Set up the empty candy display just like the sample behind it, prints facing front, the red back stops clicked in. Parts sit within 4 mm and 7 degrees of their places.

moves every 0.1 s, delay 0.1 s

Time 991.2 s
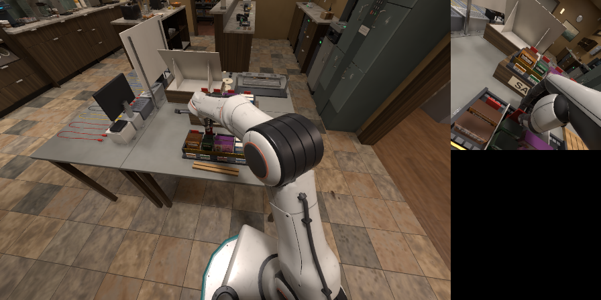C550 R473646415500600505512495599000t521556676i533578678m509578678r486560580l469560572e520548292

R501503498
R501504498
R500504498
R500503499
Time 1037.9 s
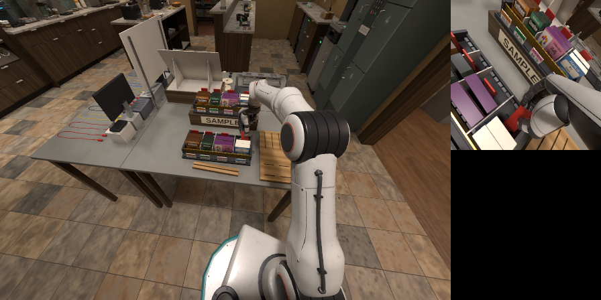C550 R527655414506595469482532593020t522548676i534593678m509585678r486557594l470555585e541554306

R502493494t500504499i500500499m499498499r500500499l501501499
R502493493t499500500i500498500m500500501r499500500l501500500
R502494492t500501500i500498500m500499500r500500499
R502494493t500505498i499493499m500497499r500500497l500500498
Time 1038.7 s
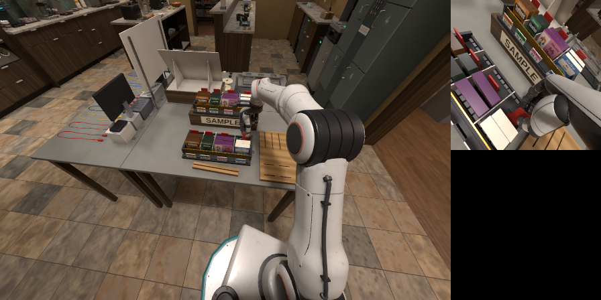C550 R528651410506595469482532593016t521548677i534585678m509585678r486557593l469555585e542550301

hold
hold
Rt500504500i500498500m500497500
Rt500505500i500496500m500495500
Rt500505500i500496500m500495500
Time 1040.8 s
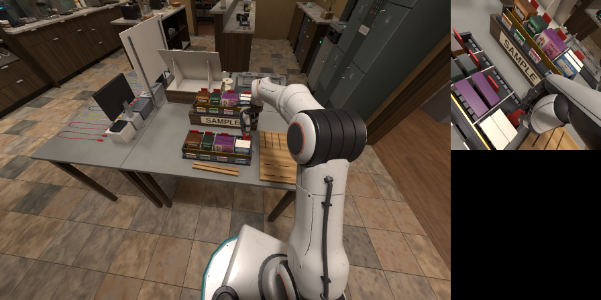C550 R528650411505596471484529594000t521556676i533578678m509577677r486558581l469558574e542549300

R504474504507505500500r499502498l500501498
R512466503506504500500
R522463501503503500500
R536470502503503500500
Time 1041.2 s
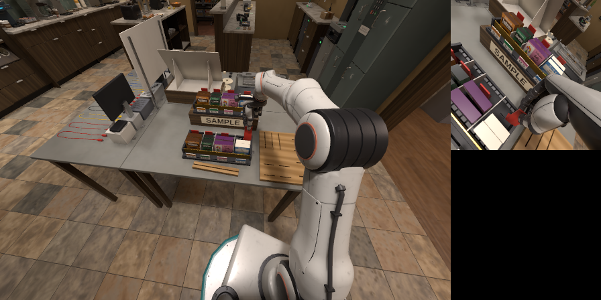C550 R533636413503598479490521597000t521556676i533578678m509577677r486560579l469559572e544544294

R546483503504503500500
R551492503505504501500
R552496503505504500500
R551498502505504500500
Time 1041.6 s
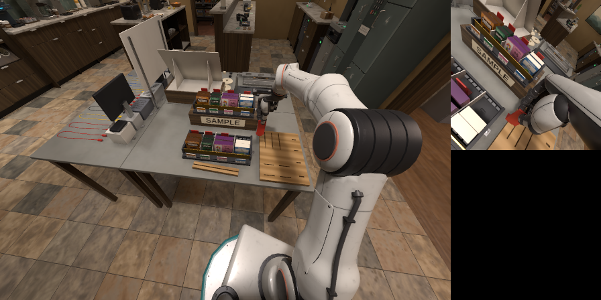C550 R554632415502599485495515599000t521556676i533578678m509577677r486560579l469559572e550543291

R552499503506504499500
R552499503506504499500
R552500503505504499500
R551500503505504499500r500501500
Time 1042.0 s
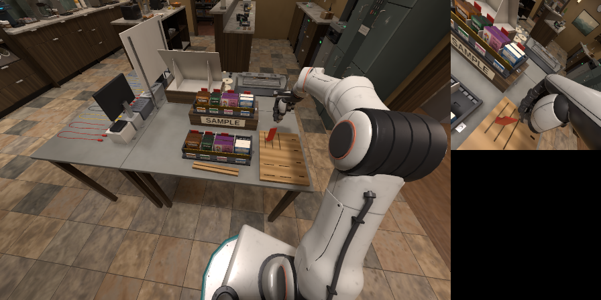C550 R576632417502600493501507600000t522562674i533576677m508574676r486560579l469559572e556543291

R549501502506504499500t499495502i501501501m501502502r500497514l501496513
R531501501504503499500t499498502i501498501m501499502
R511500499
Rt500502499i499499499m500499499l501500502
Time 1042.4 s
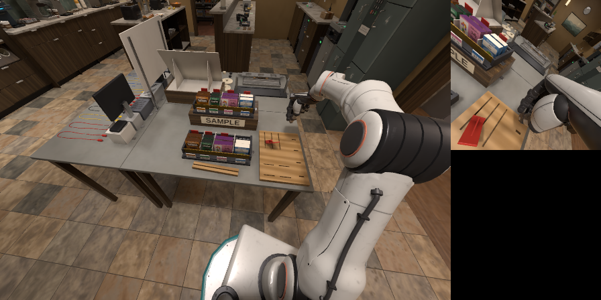C550 R590633418502600498505502600000t522559676i534575678m509574678r486557593l469555585e561544291

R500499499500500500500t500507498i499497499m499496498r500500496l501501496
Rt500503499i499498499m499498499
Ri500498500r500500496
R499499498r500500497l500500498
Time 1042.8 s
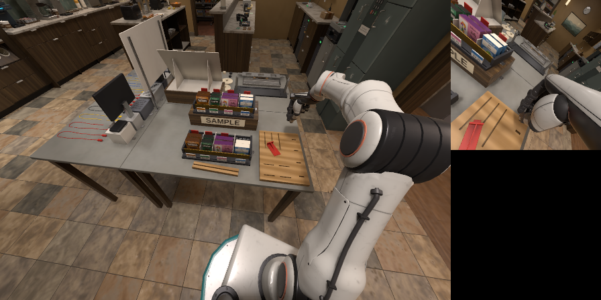C550 R590633418501600498505502600000t521560676i533574678m509574678r486557589l470556581e561544291

R493500496t500494501i501507501m501507501r500501499
R485501493t500475502i504526503m501524502r500500503l500500502
R473503489501501500500t500468502i501531502m501540503r500500503l501499504
R463505486501502500500t500466500i500530500m500529500r500500503
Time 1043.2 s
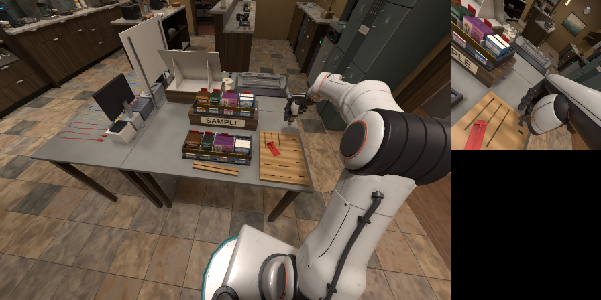C550 R583634416501600498505502600036t521539678i536597681m510596680r486557590l470556582e558542288

R456507483500502500500t500480499i497517498m499517498r500500503l500500502
R452508481500502500500r500500503l500500502
R451508480l500500501
R451507481500501501500
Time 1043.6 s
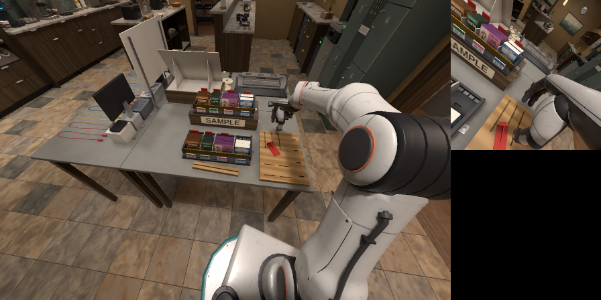C550 R563637409502600499508500600072t521520677i533613679m509613678r486557594l470555585e551537280

R451508481500502501500
R451509481500502501500
R451509481500502501500
R452510481
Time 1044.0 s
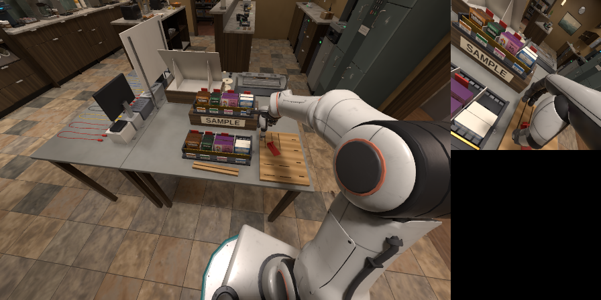C550 R542642401501600500511500599073t521519677i533613679m509613678r486557594l470555585e545534274

R456511482499501501500
R462511485500502501500
R473511489
R483511492
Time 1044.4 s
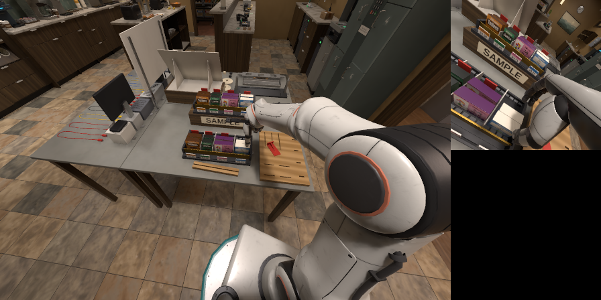C550 R525647395501600501514499599073t521519677i533613679m509613678r486557594l470555585e541534272

R492507496
R498502498
hold
hold
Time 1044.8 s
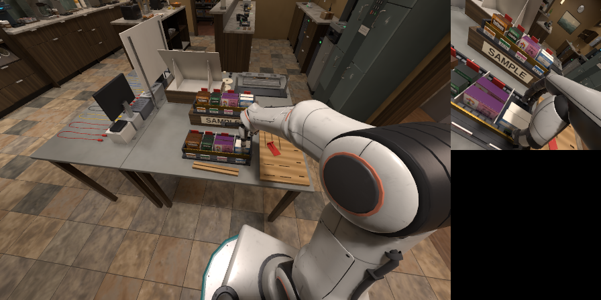C550 R523649394500600500513500599073t521519677i533613679m509613678r486557594l470555585e540534272

R500506500
R500514501
R500521500
R501523499
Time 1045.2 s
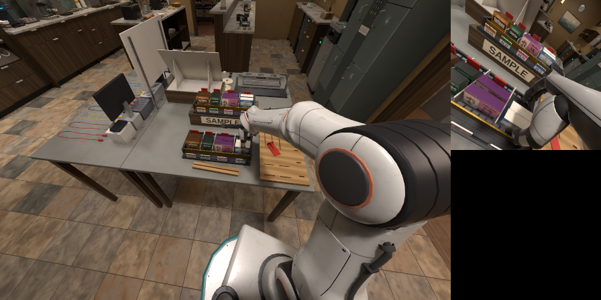C550 R523654395500600500513500599073t521519677i533613679m509613678r486557594l470555585e540535276

R501520498
R501514499
hold
R501501499
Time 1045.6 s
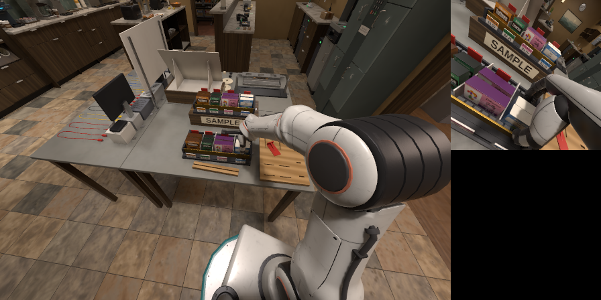C550 R523661395500600500513500599073t521519677i533613679m509613678r486557594l470555585e539537279

hold
hold
Rt500504500i500497500m500497500
Rt500506500i500495500m500495500
Ri500494500m500495500
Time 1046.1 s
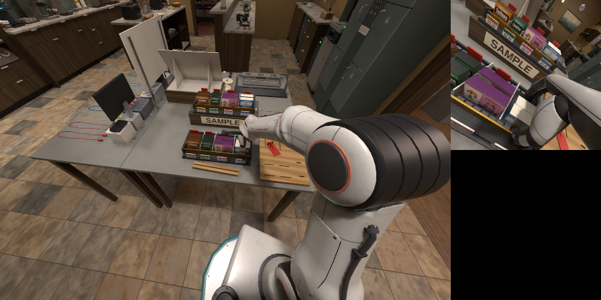C550 R523661395500600500513500599067t522522677i533611679m509611678r486557594l470555585e539537279

Rt500505500i500494500m500495500
Rt500504500i500494500m500495500
Rt500504500i500493500m500495500
Rt500505500i500493500m500495500
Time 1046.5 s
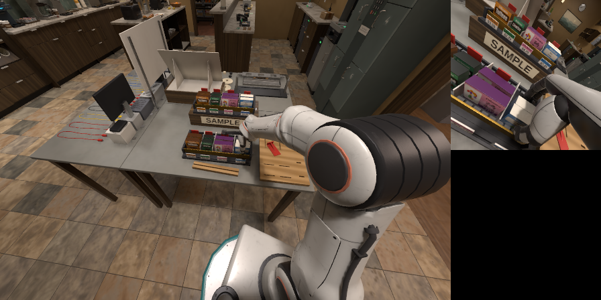C550 R523661395500600500513500599055t522527677i533604679m509605678r486557594l470555585e539537279

Rt500505500i500498500m500495500
Rt500502499i500497499m500499500
Rt500508499i500494499m500497499r500500498l500500499
Rt501516497i499489498m500493498r500500496l501500496
Rt501525494i499486497m500489496r500500496l501501496
Rt502526494i498486496m500489496r500500496l501501496
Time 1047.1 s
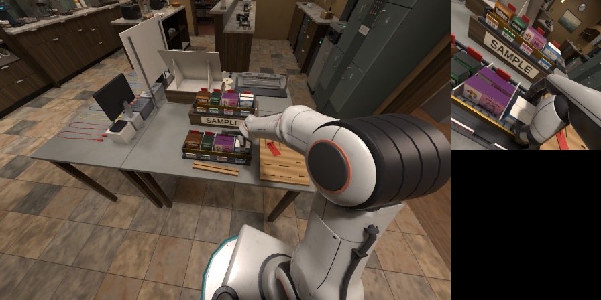C550 R523661395500600500513500599050t522530677i534601679m509602678r486557590l470556582e539537279

Rt502526494i498484496m500488496r500500496l501501496
Rr500500496
R500498499t502526494r500501496l501501497
Rr500501496l500501497
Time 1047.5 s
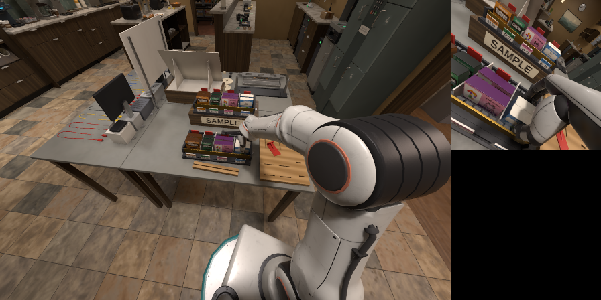C550 R523661395500600500513500599049t522530677i534601678m509601677r486557586l470557577e539537279

Rr500501496l500501497
Rr499501496l500501497
Rl500501497
Rr499502498
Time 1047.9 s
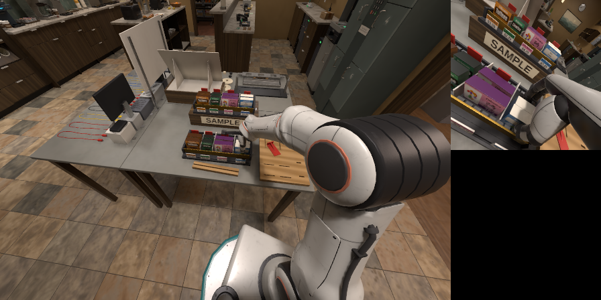C550 R523661395500600500513500599049t522530677i534601678m509601677r486558581l470558573e539537279

Rl500501499
Rr500502499
Rr500502499
hold
Rl499500500
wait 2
Rl501500500
Rm499488497
hold
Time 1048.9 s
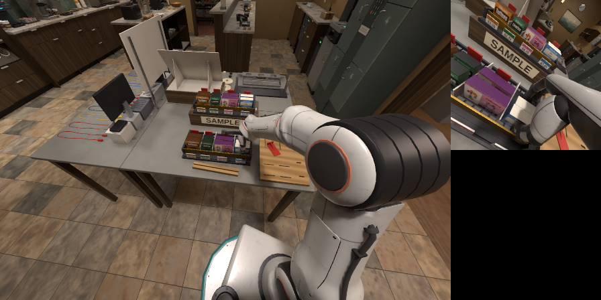C550 R523661395500600500513500599049t522530677i534601678m509601677r486561579l468559572e539537279

Rl501500500
Rt503526494
hold
hold
hold
hold
Rt502526494i499485497
hold
hold
hold
hold
Rl499500500
Rl499500500
Rl501500500
Rl501500500
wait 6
Rt503526494
hold
R501494499
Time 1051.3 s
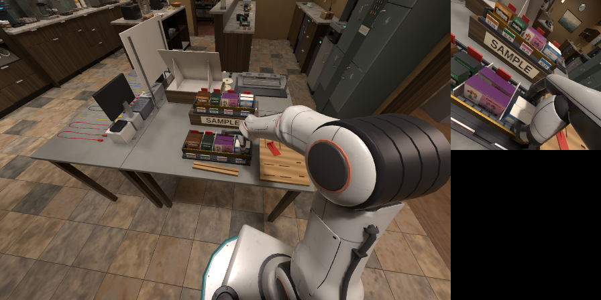C550 R523661395500600500513500599049t522530677i534601678m509601678r486561579l468559572e539537279

R501486499
R501473499
R501462500i498485497
R512465508
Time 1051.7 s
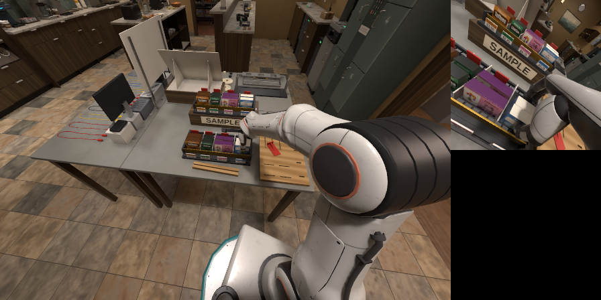C550 R523653395500600501513499599049t522530677i534601678m509601678r486561579l468559572e540534274

R528478520l501500500
R540490528
R543497530t502526494
R544501530500501500500
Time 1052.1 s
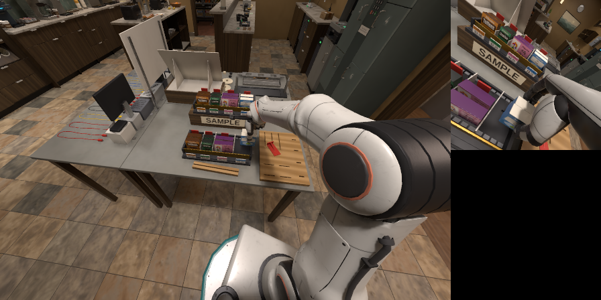C550 R535646404500600500513500599049t522530677i534601678m509601678r486561579l468559572e544537280

R544503530
R544505530
R544508529
R539512525
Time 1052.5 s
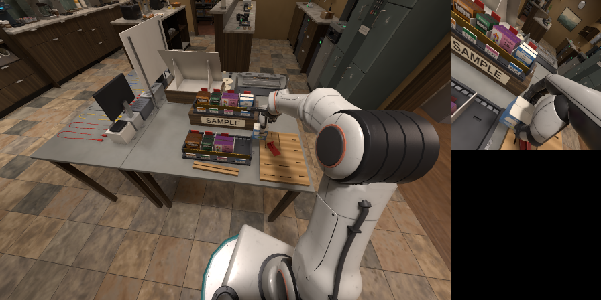C550 R554648418500600499514501599049t522530677i534601678m509601678r486561579l468559572e549543292

R533515521
R523516515
R513516508t501526494
R506511503
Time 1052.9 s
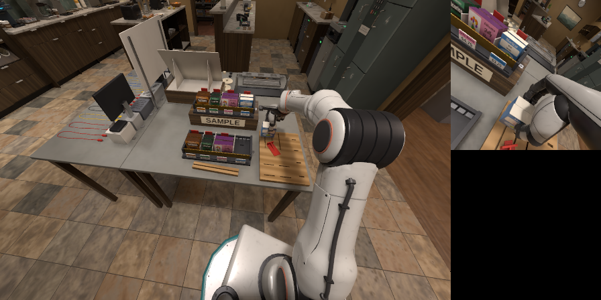C550 R566655426499600499514501599049t522530677i534601678m509601678r486561579l468559572e553549300

hold
R500500499501500500500
Rt502526494
hold
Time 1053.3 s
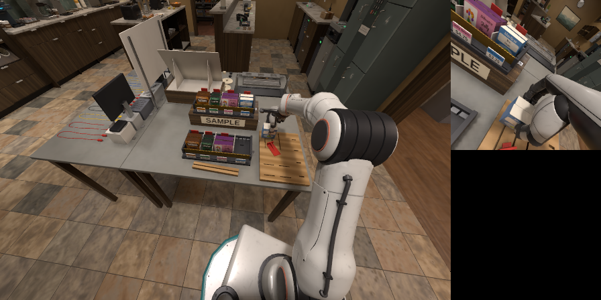C550 R567657427500600500514500599049t522530677i534601678m509601678r486561579l468559572e554550301

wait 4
Rm500488496
Rr501500500
hold
hold
hold
R500501499r499500500
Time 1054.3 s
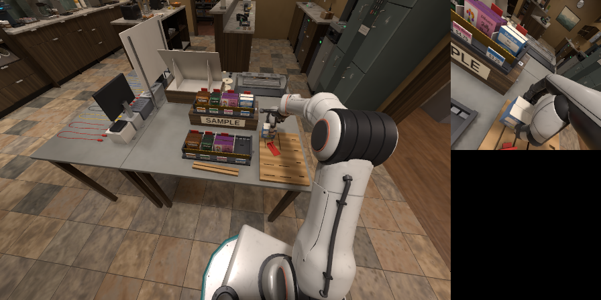C550 R567657427500600500514500599049t522530677i534601678m509601678r487561579l469559572e554550301

R500503499
R500504499
R501502499
R501502499
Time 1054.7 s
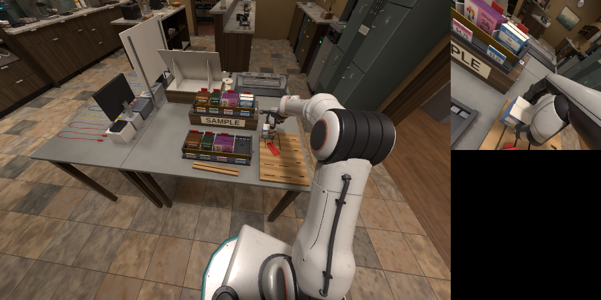C550 R567660427500600500514500599049t522530677i534601678m509601678r486561579l468559572e554551301

R501503499
R500503499
R500499499
hold
hold
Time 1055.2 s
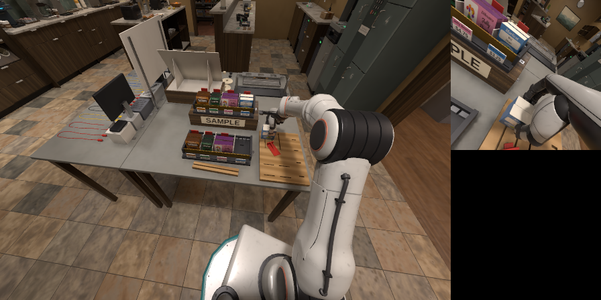C550 R567660427500600500514500599050t522530677i534601678m509601678r486561579l468559572e554551302

Rt503527494
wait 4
Rt502516497i499491498m500493498
Rt500503500i500498500m500499500r501500500l499500500
Rt500499500i500501500m500501500
Rt500499500i500502500m500502500
Rt500499500i500502500m500502500r499500500l501500500
Rt500498500i500502500m500502500
Rt500494500i500508500m500507500r499499502l501500502
Rt500489500i500512500m500512500r500499505l502496504
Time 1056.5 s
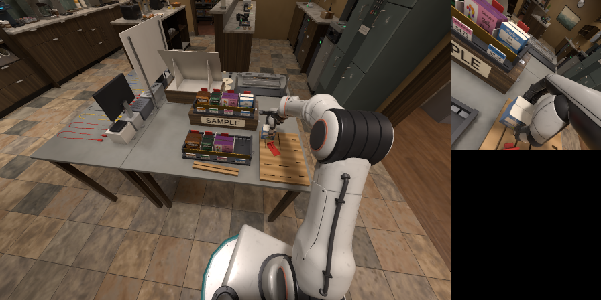C550 R567660427500600500514500599059t522525677i534605679m509606678r486561580l468559573e554551302

Rt500485500i500516500m500516500r500498505l502497508
Rt500484500i500516500m500517500r500498509l501499504
Rm500511500r499500506l500500503
Rr499501505l500500502
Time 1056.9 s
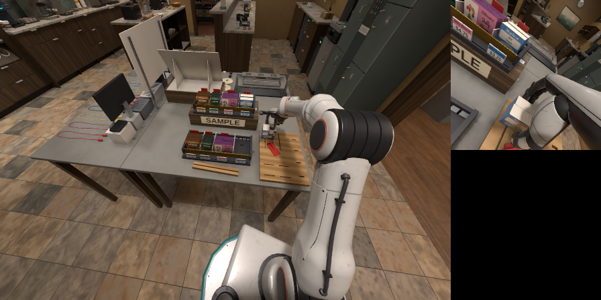C550 R567660427500600500514500599096t521508677i534625679m509625678r486558589l469557579e554551302

Rr500500503
Rl501500502
Rt500501500r500499502l501500502
Rr500499502l500500502
Rl500500502
Rr500499501l500500502
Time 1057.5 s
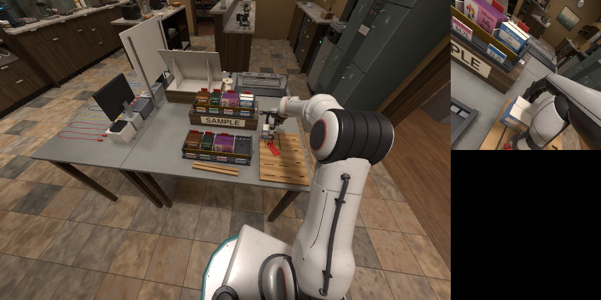C550 R567660427500600500514500599098t521506677i534626679m509626678r486557594l469556584e554551302

hold
Rl501499501
hold
R500495498
R500487498
R500479499500502499500
R500475500500510499500
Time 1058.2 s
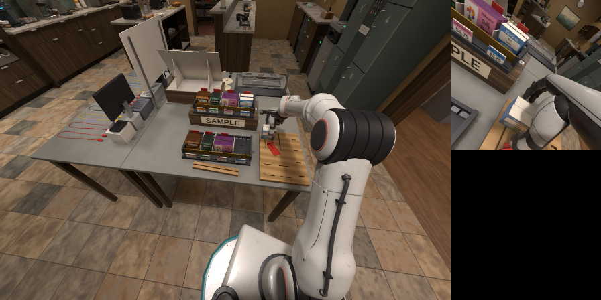C550 R567657427500600500514500599098t521506677i534626679m509626678r486557594l470555584e553549300

R500476500500518500500
R501483500500522500500
R501491500500523499500
R501495501500524499500
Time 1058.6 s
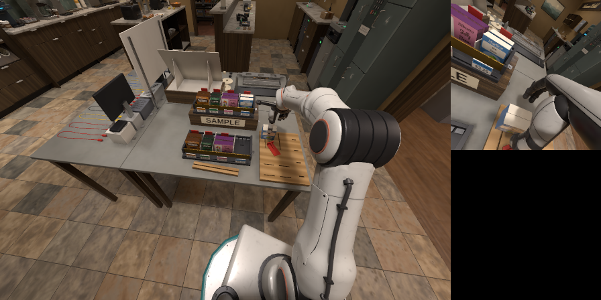C550 R567649427499600500540500592098t521506677i534626679m509626678r486557594l470555584e550548299

R501495501499529499500
R501496501499535499500
R500496501500537498500
R501496501499538498500
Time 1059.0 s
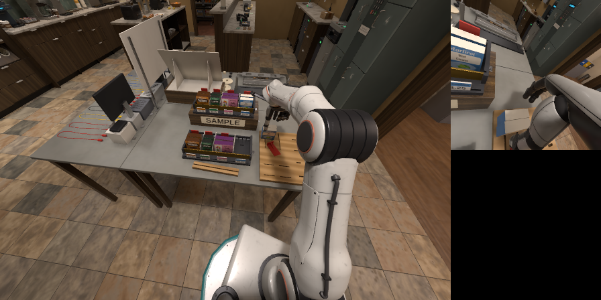C550 R567647428499600501577500564098t521506677i534626679m509626678r486557594l470555584e545553305

R501497501499538499500
R501498502499536499500
R500501501498532499500
R500503500498526499500
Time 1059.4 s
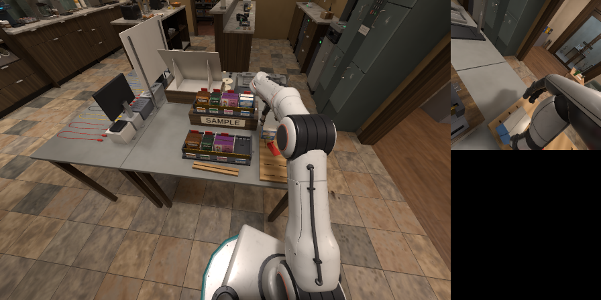C550 R568645429500600502599500514098t521506677i534626679m509626678r486557594l470555584e541568318

R500507499499519500500
R500509499499513500500
R501507498499507500500
hold
